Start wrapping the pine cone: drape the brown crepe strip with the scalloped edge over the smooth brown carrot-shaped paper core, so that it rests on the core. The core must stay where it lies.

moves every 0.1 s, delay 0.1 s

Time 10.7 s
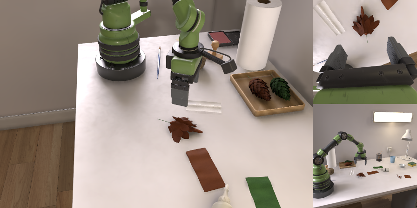C539 R518612401500600500466500406094

hold
hold
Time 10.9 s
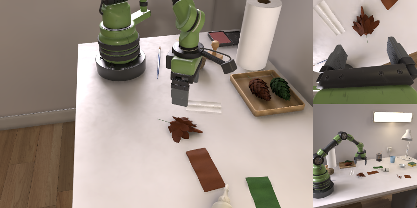C539 R518612401500600500466500406094

hold
hold
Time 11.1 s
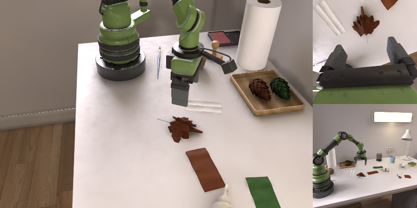C539 R518612401500600500466500406094

hold
hold
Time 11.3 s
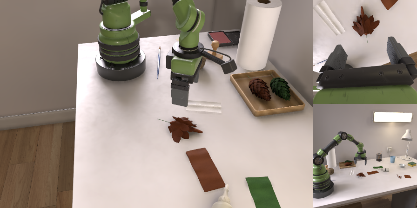C539 R518612401500600500466500406094

done
